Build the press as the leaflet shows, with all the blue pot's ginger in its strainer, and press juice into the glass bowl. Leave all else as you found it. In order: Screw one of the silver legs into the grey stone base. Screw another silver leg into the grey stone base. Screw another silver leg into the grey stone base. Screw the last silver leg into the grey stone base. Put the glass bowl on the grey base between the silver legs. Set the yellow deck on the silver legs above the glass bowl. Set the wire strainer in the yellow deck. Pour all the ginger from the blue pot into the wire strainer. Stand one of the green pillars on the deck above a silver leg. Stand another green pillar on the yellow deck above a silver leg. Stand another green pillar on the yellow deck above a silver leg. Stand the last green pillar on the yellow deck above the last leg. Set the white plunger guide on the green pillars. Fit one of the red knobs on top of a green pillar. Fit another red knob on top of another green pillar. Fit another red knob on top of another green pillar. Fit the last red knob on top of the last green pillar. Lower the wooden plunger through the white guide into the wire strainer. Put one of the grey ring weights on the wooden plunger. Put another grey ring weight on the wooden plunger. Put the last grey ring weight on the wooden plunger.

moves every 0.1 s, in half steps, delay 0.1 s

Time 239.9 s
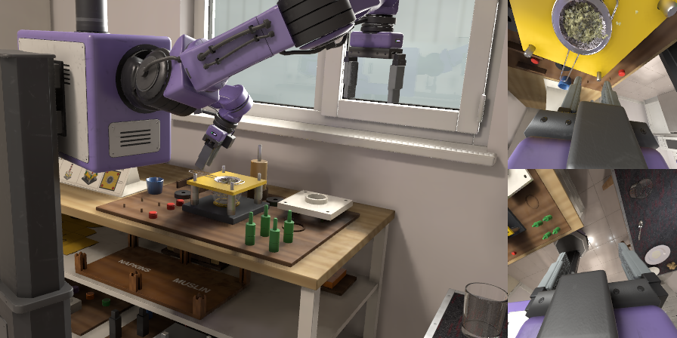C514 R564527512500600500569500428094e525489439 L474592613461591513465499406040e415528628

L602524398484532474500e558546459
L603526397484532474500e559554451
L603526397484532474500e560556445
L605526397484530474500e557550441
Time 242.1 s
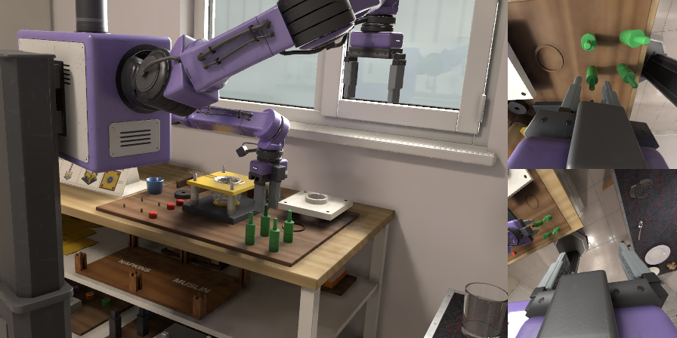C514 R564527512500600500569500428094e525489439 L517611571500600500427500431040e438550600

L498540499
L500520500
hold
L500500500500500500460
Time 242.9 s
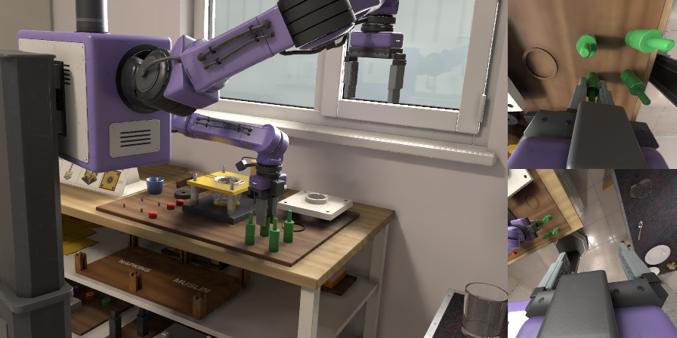C514 R564527512500600500569500428094e525489439 L516617571500600500427500431024e438552599

hold
L499478502
L497456507
L488430530500494500500e486474538
L476418555500486500500e473470556
L464412580499478502500e459462571
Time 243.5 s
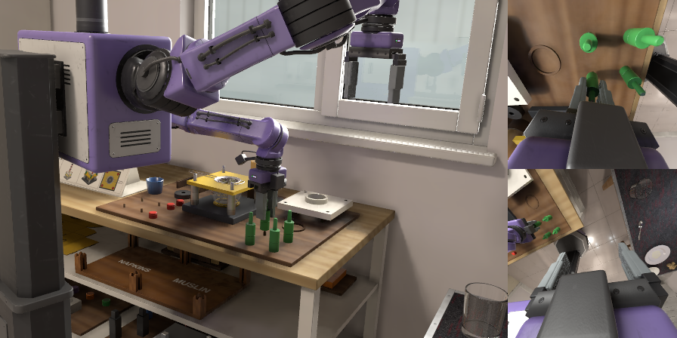C514 R564527512500600500569500428094e525489439 L516610573500600500428500430024e436548604

L455414598499474502500e450460576
L451418607499472502500e444458575
L451422612499472502500e440460569
L448432617499470502500e436462564
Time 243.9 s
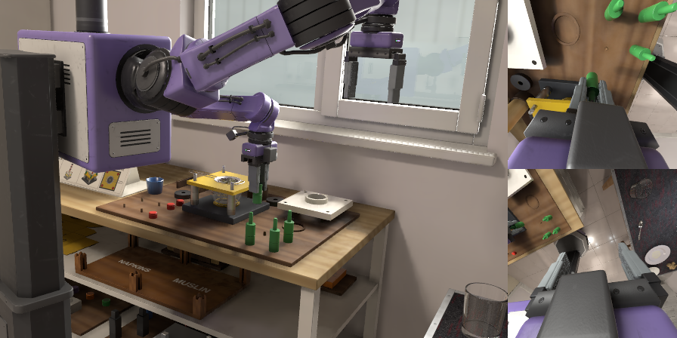C514 R564527512500600500569500428094e525489439 L508596589500600500439500421024e427542617

L444444622499468502500e432468558
L442456625502466501500e430470553
L440464629502466501500e429476546
L442468630502466501500e433478539
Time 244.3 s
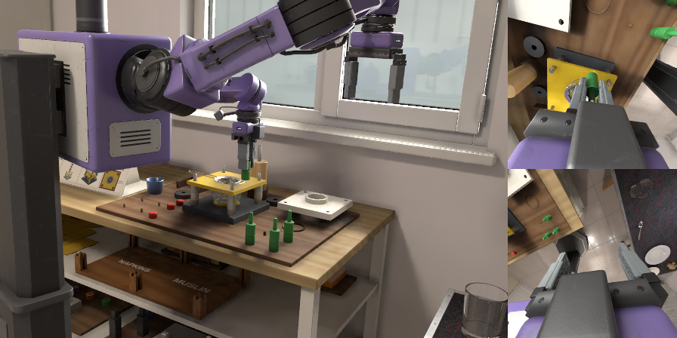C514 R564527512500600500569500428094e525489439 L499587609500600500455500411024e416537626

L442470630500466500500e437476534
L444470626500468500500e440478529
L445472618500470500500e447480523
L454476600499474502500e459482516
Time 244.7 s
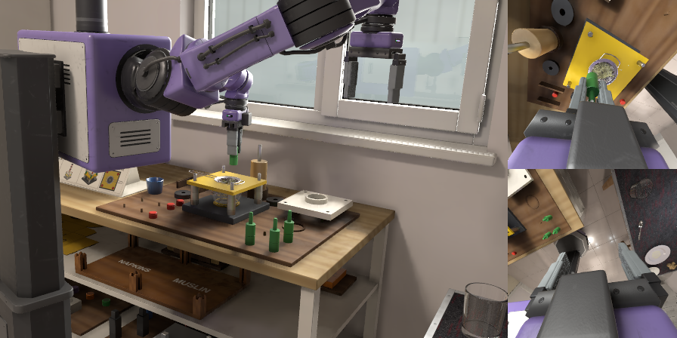C514 R564527512500600500569500428094e525490439 L490582630500600500472500404024e405533631

L465482577499480502500e473488509
L479488548502488501500
hold
hold
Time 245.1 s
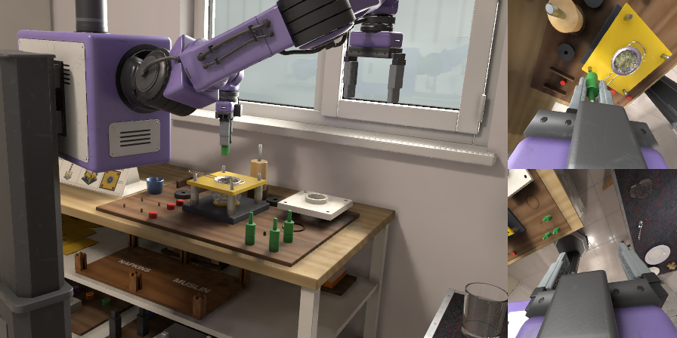C514 R564527512500600500569500428094e525489439 L484579642500600500483500401024e401532633

hold
hold
hold
hold
L496518498498500499500
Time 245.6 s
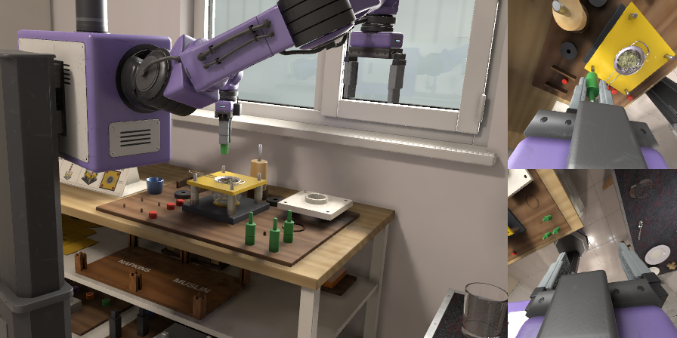C514 R564527512500600500569500428094e525489439 L484579643500600500483500401024e401532633

L495538497496500498500
L495552497
L496552498
L498542499e495524496
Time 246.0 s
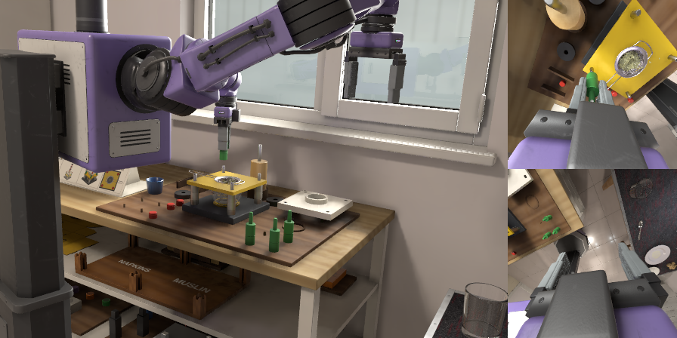C514 R564527512500600500569500428094e525489439 L484586643500600499483499401024e400535632

L501532498
L501518498
hold
hold
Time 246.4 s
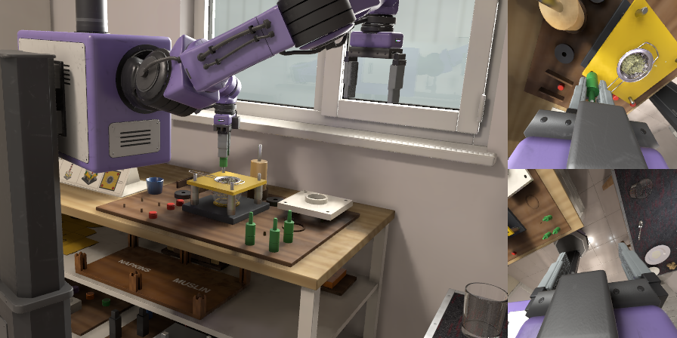C514 R564527512500600500569500428094e525490439 L484590643501600499483499401024e400537632

hold
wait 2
L498512499
L498522499
L498528499
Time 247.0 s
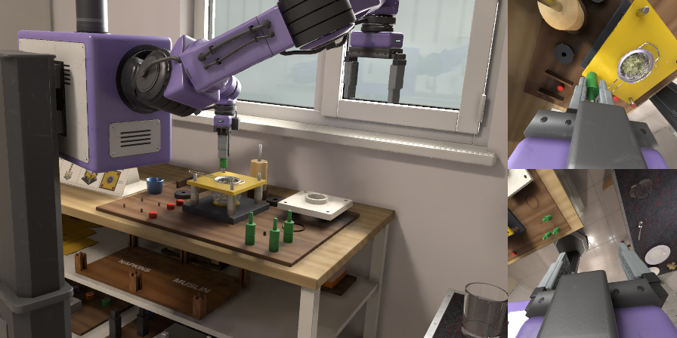C514 R564527512500600500569500428094e525489439 L484591643501600499483499401024e400538632

L498524499
L498516499
hold
hold
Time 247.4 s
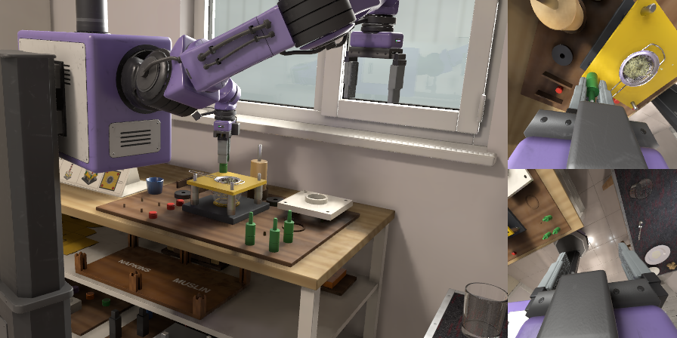C514 R564527512500600500569500428094e525489439 L484594643501600499483499401024e400539631

hold
hold
L500500500500500500500
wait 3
L500500500500500500517
hold
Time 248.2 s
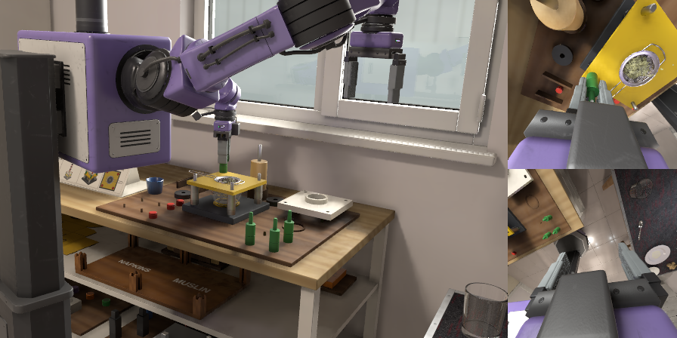C514 R564527512500600500569500428094e525490439 L484594643501600499483499401025e400539631

hold
hold
L500492500
L498472499
L498444495
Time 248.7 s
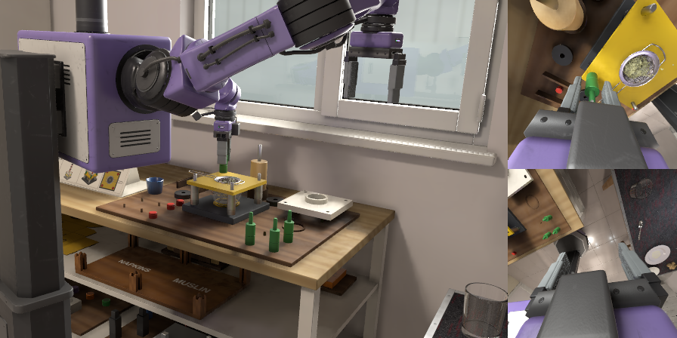C514 R564527512500600500569500428094e525489439 L484593643501600499483499401041e400538632

L502410487498502499500e500460509
L508400466498506499500e510458507
L520424427500516500500e520472501
L529464390500524500500e529488494
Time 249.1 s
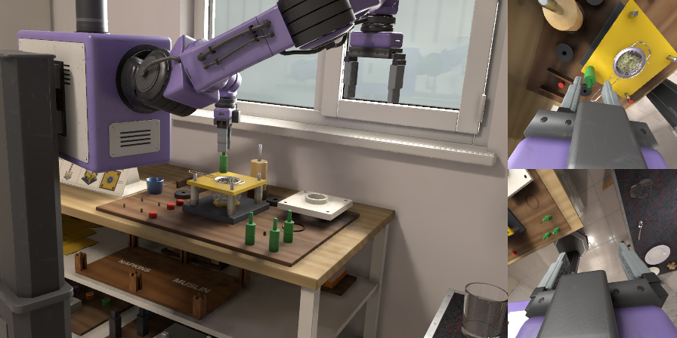C514 R564527512500600500569500428094e525490439 L485580639501600499482499402041e401532633

L535504368501528503500e542504487
L536528362499530502500e546516482
L536540362500530500500e553524477
L536544362500530500500e556528471
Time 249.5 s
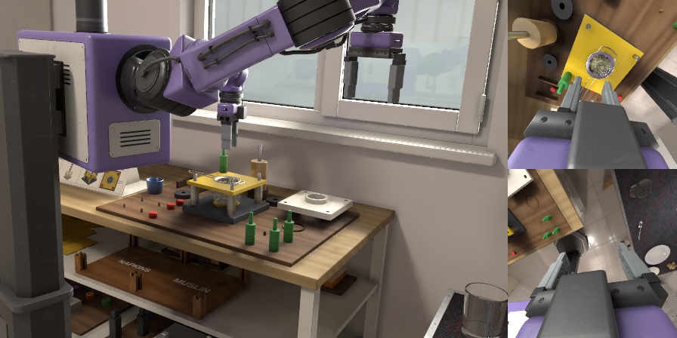C514 R564527512500600500569500428094e525490439 L490580618500600499466499406041e408533630

L536544362500530500500e561532465
L534544361500530500500e566528461
L536542362500530500500e569530453
L536542362500530500500e570528447
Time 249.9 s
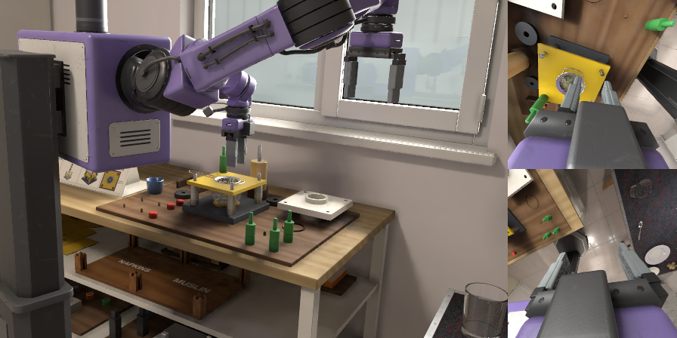C514 R564527512500600500569500428094e525489439 L496587595500600500451500413041e419538624

L536544362500528500500e572530439
L536544362500528500500e571530432
L535542364501528498500e569528427
L531540375501526498500e560526427
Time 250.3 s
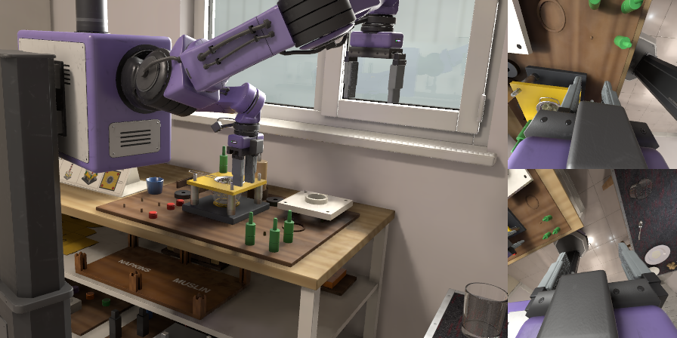C514 R564527512500600500569500428094e525490439 L502595572499600500437499422041e431543613

L524536399501522498500e546524436
L516532430498516499500
L509520462
hold
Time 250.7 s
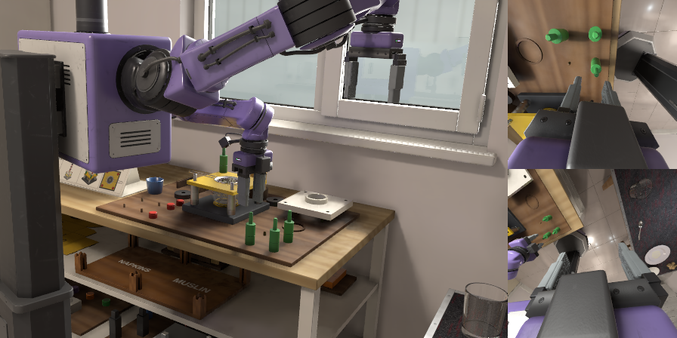C514 R564528512500600500569500428094e525490439 L506601556499600500428500431041e438546604

hold
hold
hold
hold
hold
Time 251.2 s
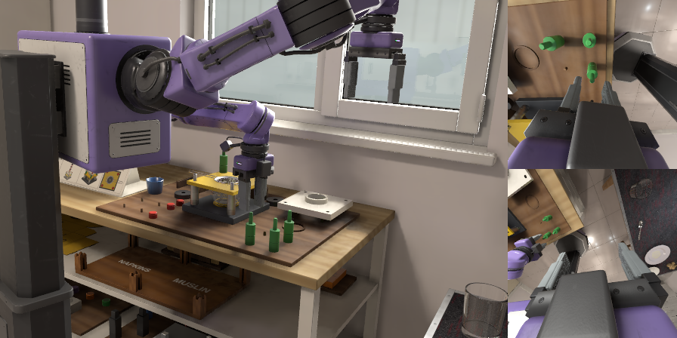C514 R564527512500600500569500428094e525490439 L507601555500600500427500431041e438547604

L500518500
L500538500
L501558498e494530486
L500570500503500499500e493536483
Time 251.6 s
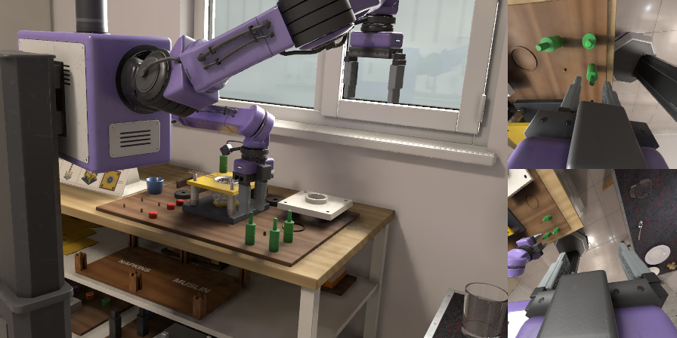C514 R564527512500600500569500428094e525490439 L507606555500600500427500431041e438549603

L500568500e491536482
L498560499
L500538500
hold
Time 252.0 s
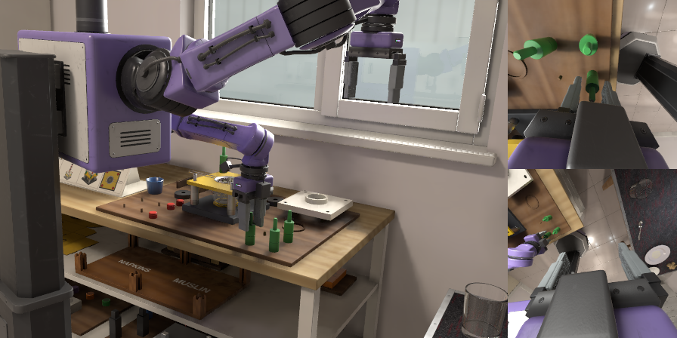C514 R564527512500600500569500428094e525489439 L507617555500600501427500431041e436554600

L500506500
L500502500498500499460
hold
hold
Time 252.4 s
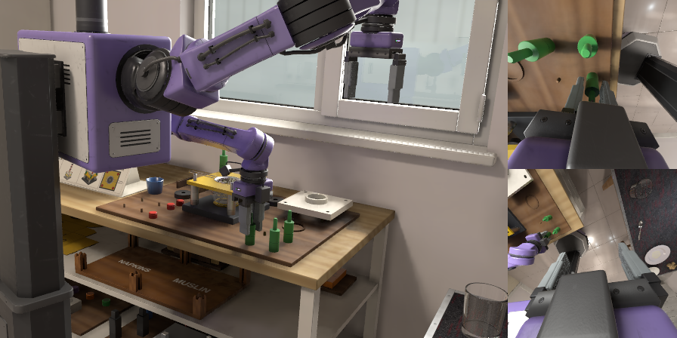C514 R564527512500600500569500428094e525489439 L507617555500600500427500431024e436554600

hold
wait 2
L500480500
L496458503
L485436522500494500500e492472534
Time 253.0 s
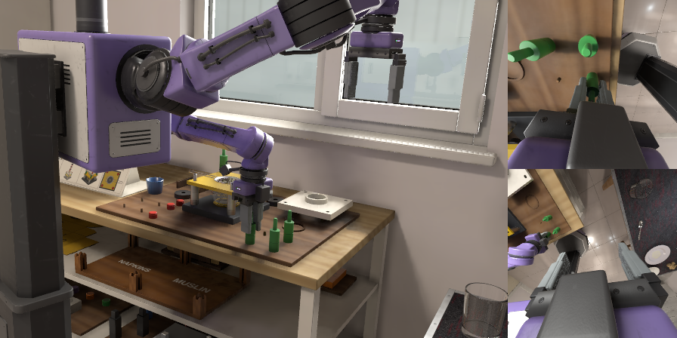C514 R564527512500600500569500428094e525489439 L507615555500600500428500431024e436553601

L470426543502488501500e477468553
L452424568500480500500e456466572
L439426584499474502500e443462581
L432430594499470502500e431458584
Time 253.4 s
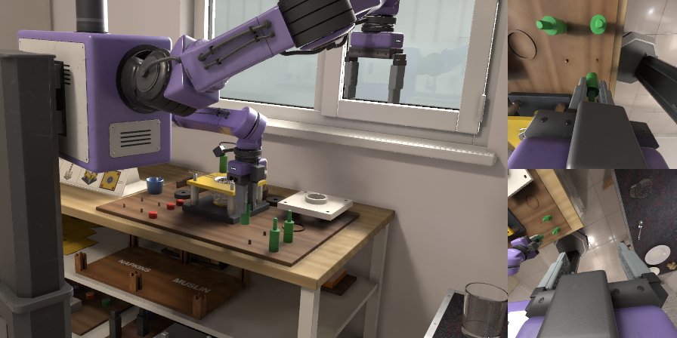C514 R564527512500600500569500428094e525489439 L500603564501600500434501425024e430547612

L431434598501468503500e423456581
L430434599501468503500e420454575
L430436599501468503500e414454567
L426442602499468502500e406456561
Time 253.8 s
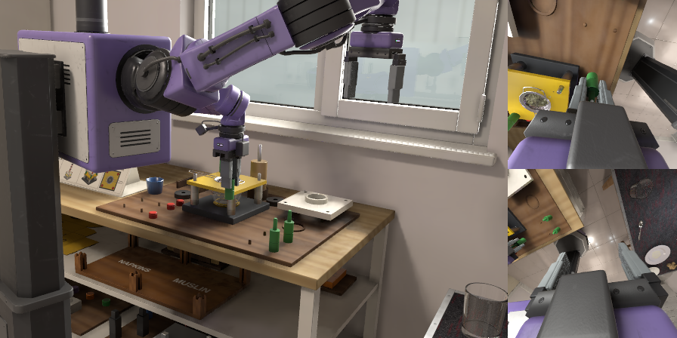C514 R564528512500600500569500428094e525490439 L489592580501600500449501414024e417540624

L425448604499468502500e399462553
L424456608500466500500e393464546
L424462608500466500500e394468536
L425464606500466500500e396468527
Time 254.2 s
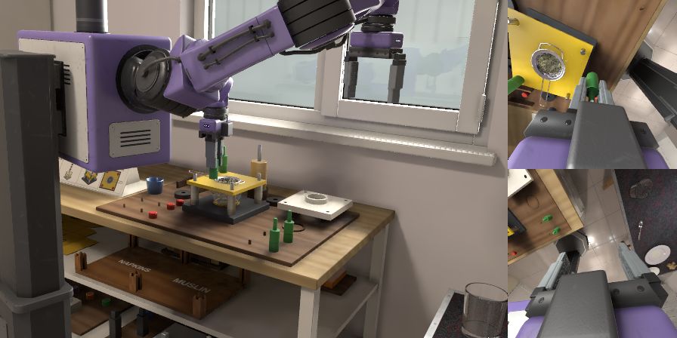C514 R564527512500600500569500428094e525490439 L477584598501600500466500406024e400534633

L428468599499468502500e402470519
L439474584501474503500e419476512
L455480565501480503500e437482507
L472488540e461490503
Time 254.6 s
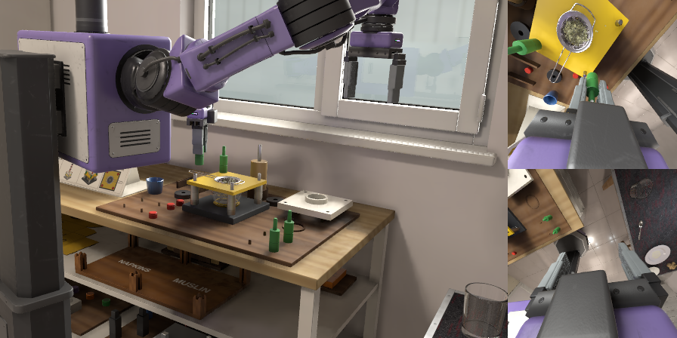C514 R564527512500600500569500428094e525489439 L466579612501600500481500402024e386530635

L486494520500494500500
hold
L499498502500498500500
hold
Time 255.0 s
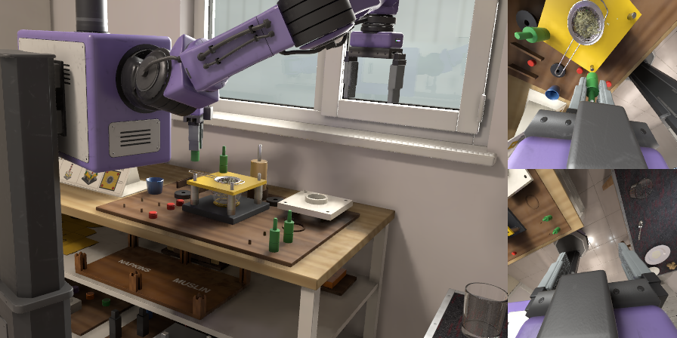C514 R564527512500600500569500428094e525489439 L465579615501600500484500401024e383530635

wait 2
L502520501
L504538502
L504552502
L504552502
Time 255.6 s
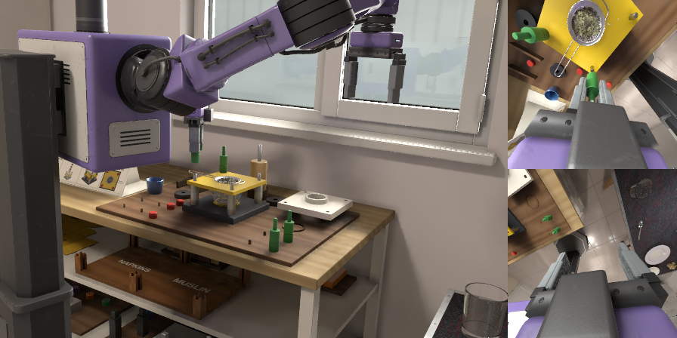C514 R564527512500600500569500428094e525489439 L465582615500600500484500401024e384531635

L502544501501500498500e500524496
L500532500e497520496
L500518500e499514497
hold
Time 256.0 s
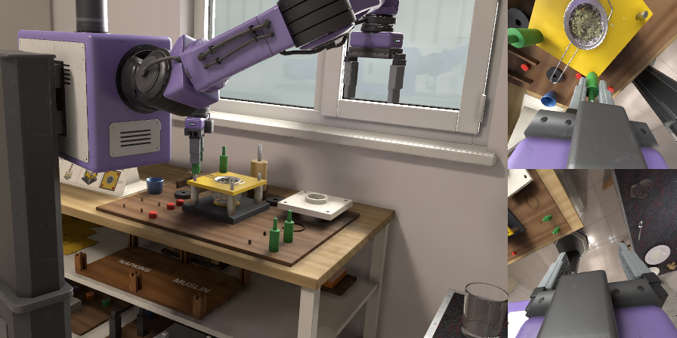C514 R564527512500600500569500428094e525490439 L466588615501600500484500401024e383534635

L500510500
hold
hold
hold
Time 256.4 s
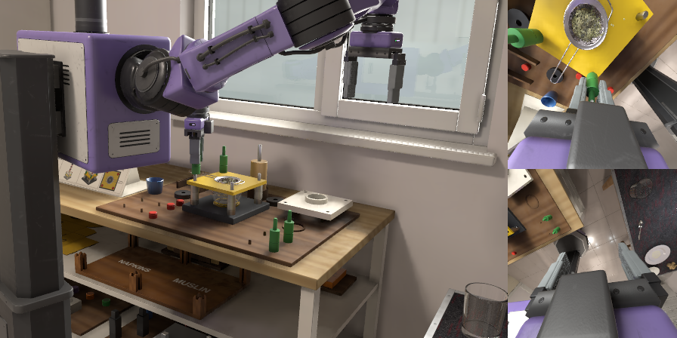C514 R564527512500600500569500428094e525490439 L466588615501600501484501401024e383534635

hold
L500508500
L499508502
L499506502
L502506501
L503506499
L501506498
hold
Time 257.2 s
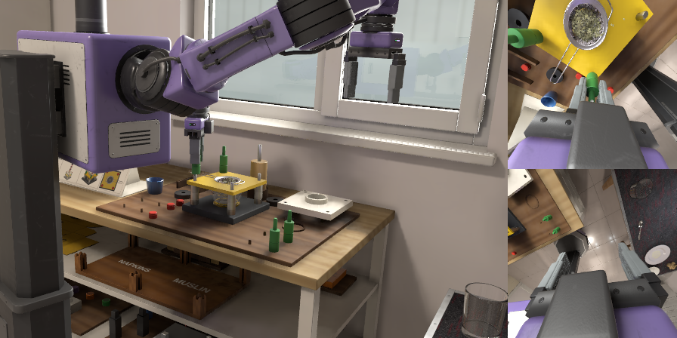C514 R564527512500600500569500428094e525490439 L466588615501600501484501401024e384534635

L499506497
L496506498
L498506499
hold
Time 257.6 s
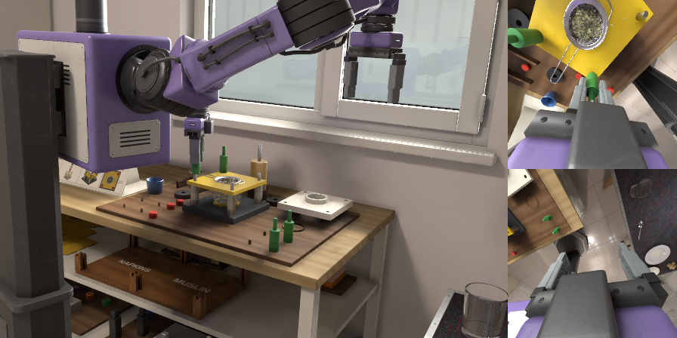C514 R564527512500600500569500428094e525490439 L465588615501600501484501401024e383534635

L497506501
L496506503
hold
L498506504
L500506504
L502506505
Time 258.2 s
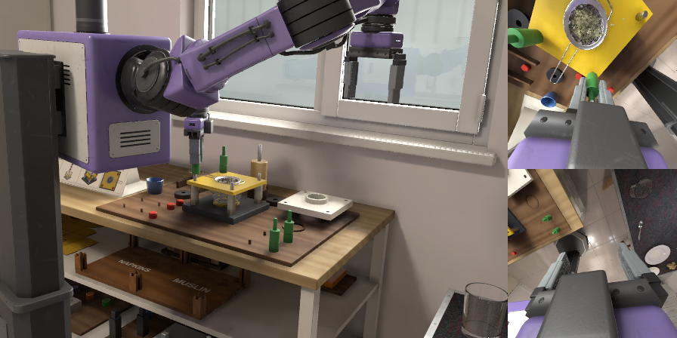C514 R564527512500600500569500428094e525490439 L465588615501600500484501401024e383534635

L503506504
hold
hold
L504506502
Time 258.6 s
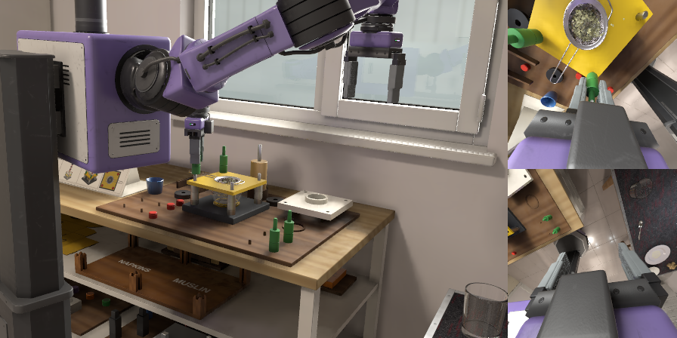C514 R564527512500600500569500428094e525490439 L466588615501600500484500401024e384534635

L504506500
hold
L504506497
hold
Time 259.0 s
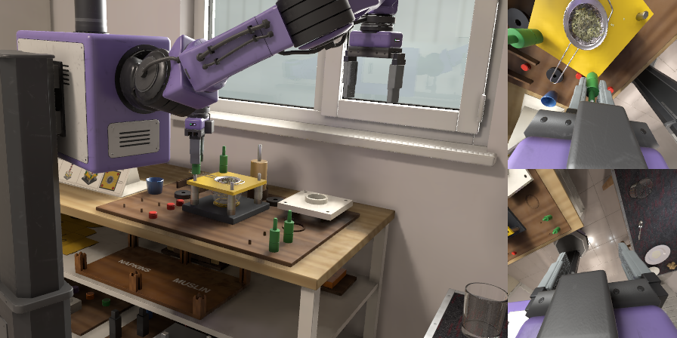C514 R563527512500600500569500428094e525490439 L466588615500600501484501401024e384534635

L503506495
hold
L500504496
L495504496
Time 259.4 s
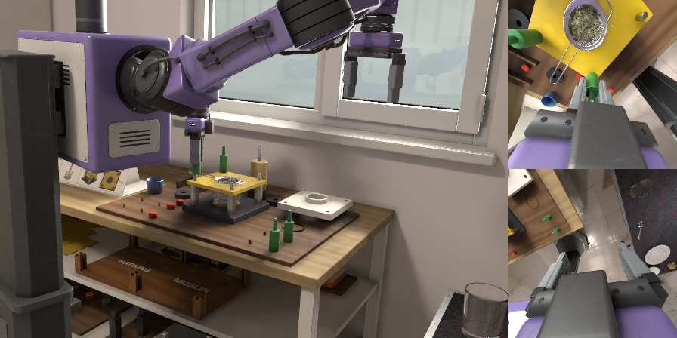C514 R564527512500600500569500428094e525490439 L466588615501600501484501401024e384534635

L495506496
L495506497
L494506499
L491506500
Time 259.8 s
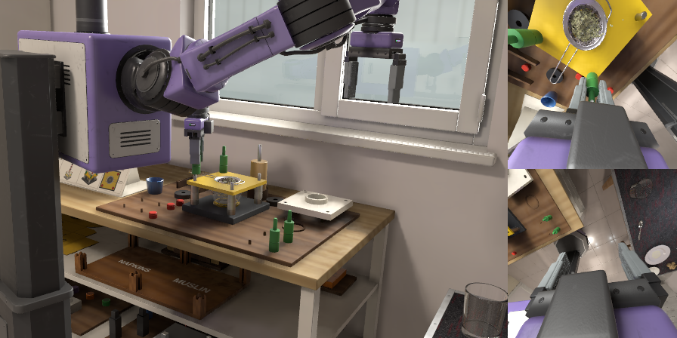C514 R564527512500600500569500428094e525490439 L466588614502600501484501401024e383534635

L492506503
L493506505
L499502502
L500502500
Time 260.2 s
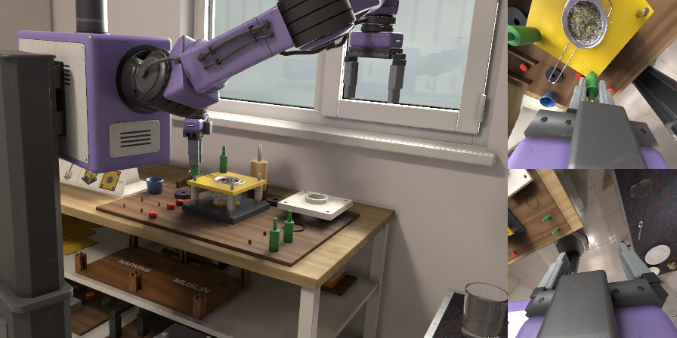C514 R564527512500600500569500428094e525490439 L465589615502600500484500401024e382534635

L501504498500500500500
L501506498499500497500
L501506498
L500508500499500497500
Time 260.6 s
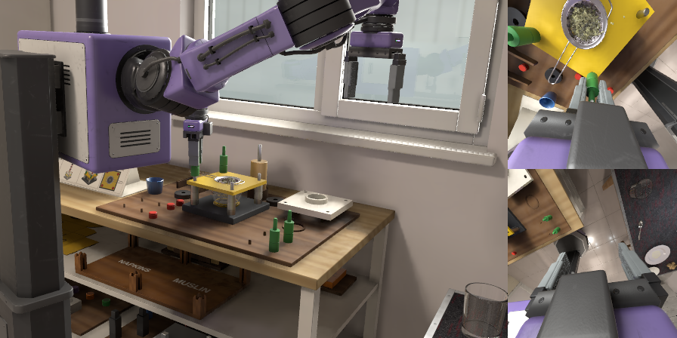C514 R564527512500600500569500428094e525490439 L465590615502600500484500401024e382534634

L500508500499500497500
L500508500
L501508498499500497500
L501508498
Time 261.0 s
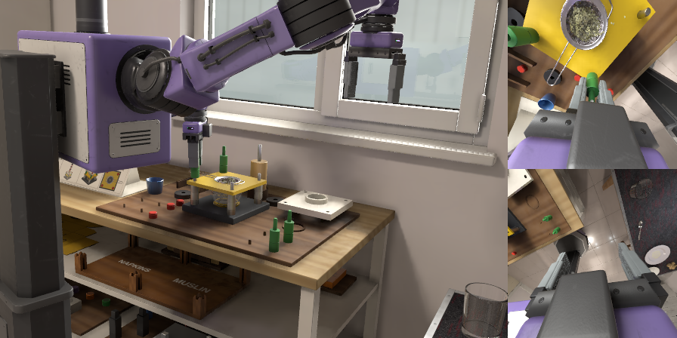C514 R564527512500600500569500428094e525490439 L465592615503600499484500401024e381535634

L503508499501500498500
L503508499501500498500
L503508499
L503508499499500497500
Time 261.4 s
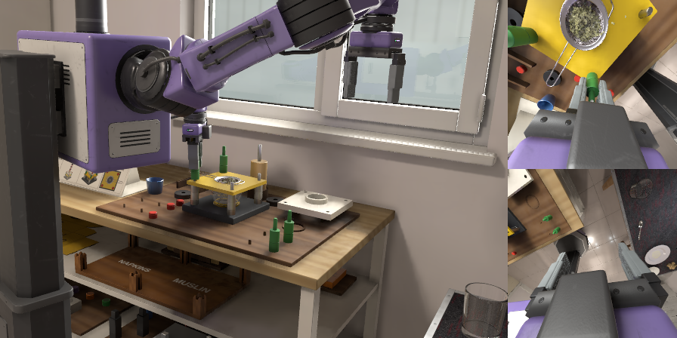C514 R564527512500600500569500428094e525490439 L465593615504600500484501401024e381535634

L501508498
L503508499
L502508501
L502506501
